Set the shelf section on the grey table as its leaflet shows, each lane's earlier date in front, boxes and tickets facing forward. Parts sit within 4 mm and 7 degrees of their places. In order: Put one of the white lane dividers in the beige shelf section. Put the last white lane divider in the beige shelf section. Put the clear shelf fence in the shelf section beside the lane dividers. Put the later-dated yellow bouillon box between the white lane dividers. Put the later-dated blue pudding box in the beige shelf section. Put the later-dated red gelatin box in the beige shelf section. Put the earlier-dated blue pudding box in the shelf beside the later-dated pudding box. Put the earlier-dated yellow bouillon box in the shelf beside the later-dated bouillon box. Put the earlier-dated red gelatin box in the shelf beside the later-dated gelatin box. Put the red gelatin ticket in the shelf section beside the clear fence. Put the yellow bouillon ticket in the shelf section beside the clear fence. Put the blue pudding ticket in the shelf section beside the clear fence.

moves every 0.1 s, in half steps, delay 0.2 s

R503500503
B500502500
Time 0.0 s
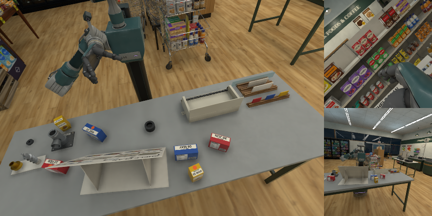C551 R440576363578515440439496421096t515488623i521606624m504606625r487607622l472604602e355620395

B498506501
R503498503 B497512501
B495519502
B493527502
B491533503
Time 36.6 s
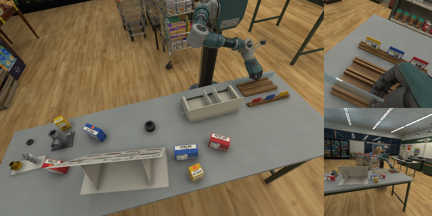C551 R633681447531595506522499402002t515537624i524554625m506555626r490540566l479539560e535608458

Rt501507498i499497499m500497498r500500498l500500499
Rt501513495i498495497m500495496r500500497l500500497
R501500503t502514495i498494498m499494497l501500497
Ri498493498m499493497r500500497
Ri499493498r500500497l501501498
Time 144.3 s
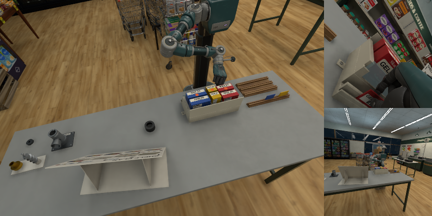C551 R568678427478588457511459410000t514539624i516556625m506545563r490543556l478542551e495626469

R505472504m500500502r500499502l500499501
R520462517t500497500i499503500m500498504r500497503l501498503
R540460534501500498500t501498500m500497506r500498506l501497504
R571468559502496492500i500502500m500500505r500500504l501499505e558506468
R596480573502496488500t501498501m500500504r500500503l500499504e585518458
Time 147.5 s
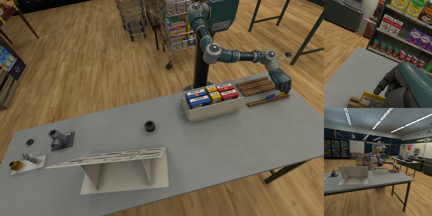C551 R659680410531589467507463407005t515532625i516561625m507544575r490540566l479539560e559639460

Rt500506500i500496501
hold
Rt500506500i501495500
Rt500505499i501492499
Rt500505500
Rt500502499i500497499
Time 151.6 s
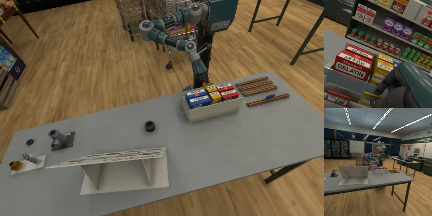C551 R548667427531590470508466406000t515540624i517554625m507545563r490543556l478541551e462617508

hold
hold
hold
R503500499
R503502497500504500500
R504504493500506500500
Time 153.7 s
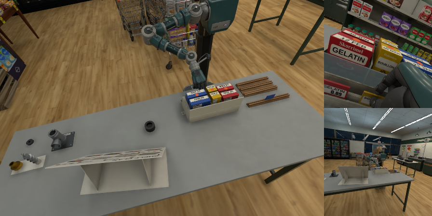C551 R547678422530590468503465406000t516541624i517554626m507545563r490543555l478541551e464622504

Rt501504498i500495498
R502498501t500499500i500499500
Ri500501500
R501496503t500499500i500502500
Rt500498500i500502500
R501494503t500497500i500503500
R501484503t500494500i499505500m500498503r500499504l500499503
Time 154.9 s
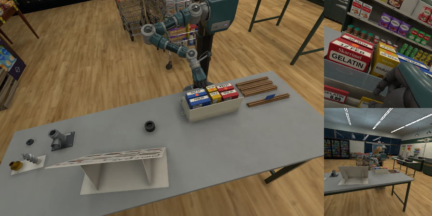C551 R549674423529590468503466406004t516533624i516561626m507543567r490541560l478540554e464621503

R635488562516498522500m499500502e595538375
R637492552523496526500t499500500e626530364
R641492533524496529500m500500502r500500502l500500502e655516363
R644494510521498532500m500501502e676508376
R642494483507500530500e683496401
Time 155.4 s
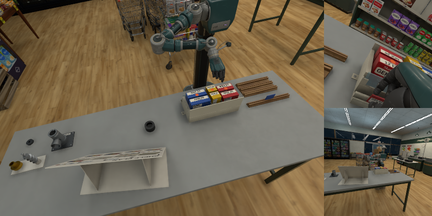C551 R576669436517596477508476403004t515532625i516561626m506543572r490541564l478539558e483628479

R639494461493502529500r500499501l501500501
R626494442477504524500
R618496429468504521500
R610500418467504519500e632488488
R610500413469502517500e631484498
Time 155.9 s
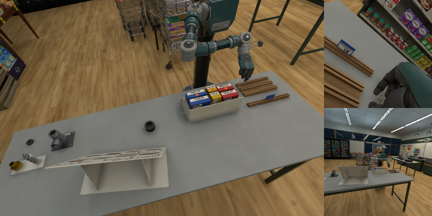C551 R609668431492598480512481403005t515532624i516561626m506544574r490540566l479539560e527628456

R601502415479502514500e622486508
R588506423486500510500
R560510446
R533512469
R513508487
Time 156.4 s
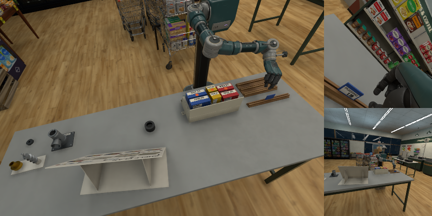C551 R635668410478590462513464408005t515532624i516561626m506544574r490540566l479539560e559625456

R502504494
hold
hold
hold
R501520504
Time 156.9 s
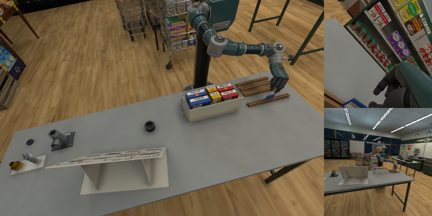C551 R639670405478589461514463408005t515532624i516561626m506544574r490540566l479539560e564626458

R502540507
R502550507
R501542504
R499526504
R499512504
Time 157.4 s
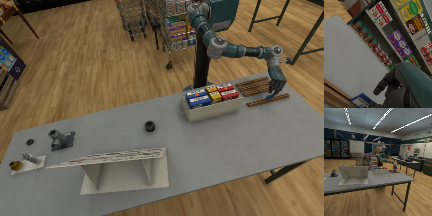C551 R639677406478589461514463408005t515532624i516561626m506544574r490540566l479539560e564630458

R501500503
Re504494499
hold
hold
hold
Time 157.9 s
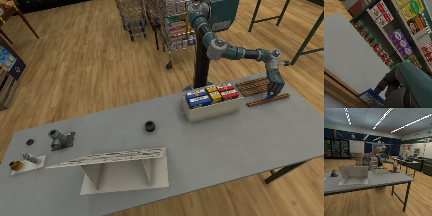C551 R639680406478589461514463408005t515532624i516561626m506544574r490540566l479539560e564632459

Rt500505500i500494500
hold
Ri500493500
Rt500504500i501493499
Rt500504500
Rt500504500i500498499
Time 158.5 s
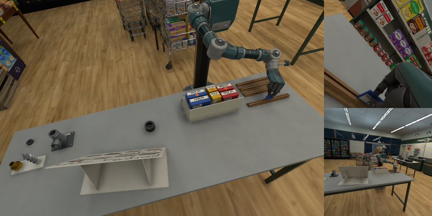C551 R639680406478589460514463408000t515537624i516556626m506544574r490540566l479539560e565631459

Rt500501499i500496499
Rt501505498i502492498m500500498r500501499l500500499
Rt501509496i502487495m500500497r500500497l500500497
Rm500500497
Rt501510497i502488496m500500497r500500497
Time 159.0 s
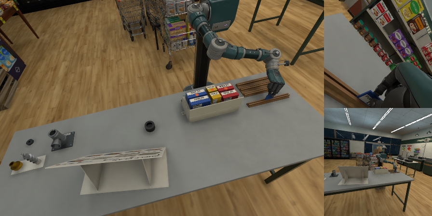C551 R639680406478589460514463408000t515539624i516554626m506544574r490540566l479539560e565631459

R499496504m500500497r500500497l501501498
R499482504m500500497r500500497l501501498
R499464504t501509497m500500497r500500497l501501498
R495434509m500500497r500500497l500500498
R481420519
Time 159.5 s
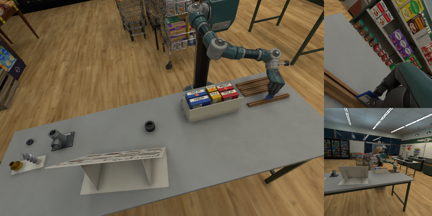C551 R639679406478589461514463408000t515539624i517552626m506544569r490540561l479540556e564631459

R450418545503502499500i501490496m500500497r500501497l500500498e447460481
R419430570506502500500e418464480
R397452591511504499500e406476485
R389476597516504501500t502512496i501493497m500501498r499501499l500501499
R387492596522506503500
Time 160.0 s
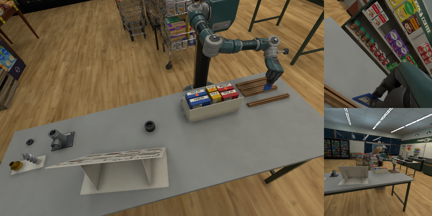C551 R630662414479590462513464408000t515537625i517550625m506544565r491541557l479540553e554623455

R383498589526508504500e403480502
R374500573524508504500r500502499l500501499e393440507
R362498556518506502500
R353502533508504501500
R350502510497500501500
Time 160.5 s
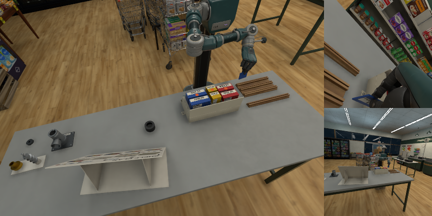C551 R601659436477595477509479403000t515537625i517549625m506545563r490542556l478542552e529617454

R352502484487498502500
R359502469479494501500
R362504458477494501500t503513496i500494498
R361506455477494499500
R360512451481496500500
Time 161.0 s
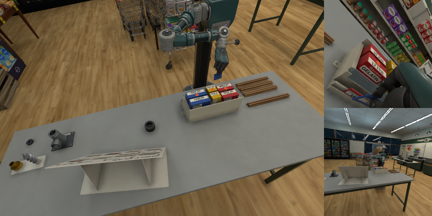C551 R564659436477593472510474404000t515537625i517549625m506545563r490543556l478542551e490616471

R364524454487498500500
R387544459492498499500e444480595
R419560472e468484559
R459554485
R485542495
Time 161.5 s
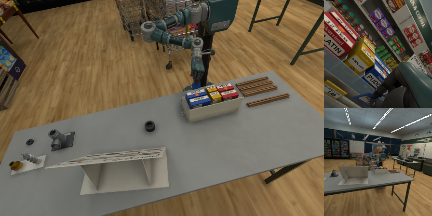C551 R531664424478589460513462409000t515538624i517551625m506545563r490543556l478542551e465615502

R497520501
hold
hold
hold
hold
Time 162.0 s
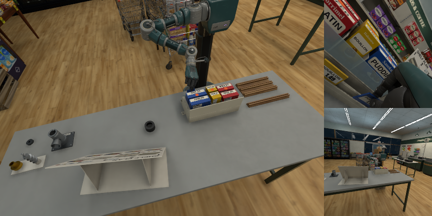C551 R525673421479589459513461409000t515538624i517551625m506545563r490543556l478542551e463614504

R504500499498502499500
R506500496496506499500
R506502494496508499500
R506504494497508497500
R506504494497506497500
R504504493498504499500
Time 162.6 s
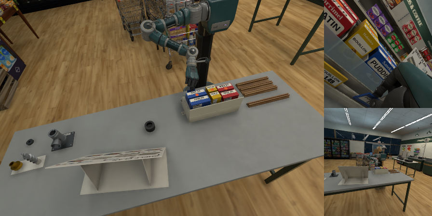C551 R526673420478588458510459409000t515538624i517551625m506545563r490543556l478542551e464615502

R504504493
R502506494
R504506495t504512496
R503508497
R503510499
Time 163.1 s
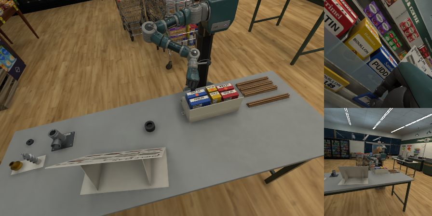C551 R527675418478588458507458410000t515538624i517551625m506545563r490543556l478542551e466615499

R501512498
R501510498
R503508497
R503506499
R503504499
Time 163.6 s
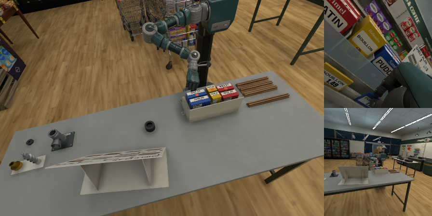C551 R527677417478588458507458409000t515538624i517551626m506545563r490543556l478542551e467616498

hold
hold
Rt503506499i501496499
R502500501t501500500i500499500
Rt500499500i500501500
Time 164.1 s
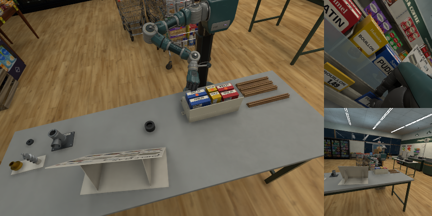C551 R527678417478588458507458410000t514539624i517552626m506545563r490543556l478542551e467616497

R501498503t500498500i499501500
Rt501498499i500502500
R501494503t501498500i499506501
R501482503t501496500i498513501m500499504r500498504l501498502
R501464503t501496500i498516500m500499506r500499504l500499503
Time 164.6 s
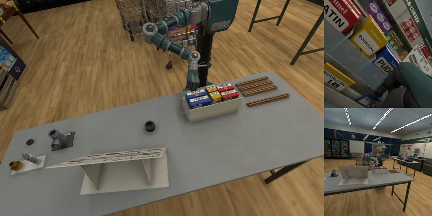C551 R527678417478588458507458409000t514535625i517552626m506545563r490543556l478542551e467616497

R496440505t501498500i499509500r500498507l501498506
R489420507t500501500i500500499l500499504
R475406511t500503500i500496500m500500502r500500504
R465402518m500500502r500500502l500500502
R455400521m500500502r500500502
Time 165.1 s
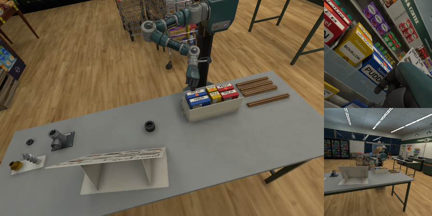C551 R526667417478588458507458410007t515531624i515564626m506544568r490541562l479540556e465614501

R450400524m500500502l500500502
R450400524m500500502r500500502
R450402524m500500502r500499501
R458416520498500499500m500500502
R467434517m500500502l501499501
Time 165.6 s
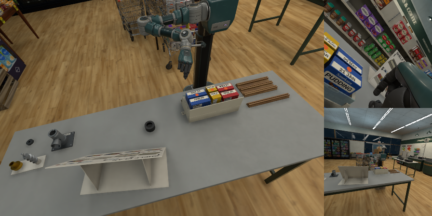C551 R514643422477588458507458409003t515534624i515560626m506544571r490541565l478540559e459612518

R482462509e498510520
R494484504
hold
R502498501500500500500
hold
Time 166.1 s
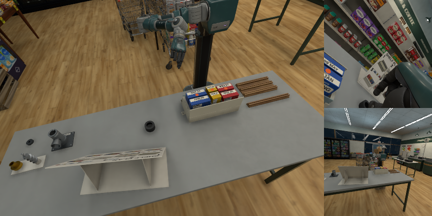C551 R507630425478588457507458410003t515534624i515560626m506544574r490540566l479539560e457613525

hold
hold
hold
hold
hold
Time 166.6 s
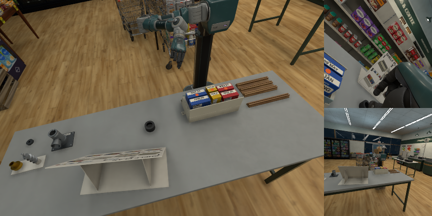C551 R507629425478588457507458410003t515534624i515560626m506544574r490540566l479539560e457613525

hold
hold
hold
hold
hold
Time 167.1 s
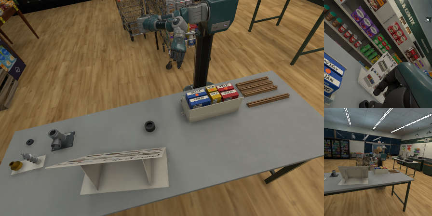C551 R507630425478588457507458410003t515534624i515560626m506544574r490540566l479539560e457613525

done
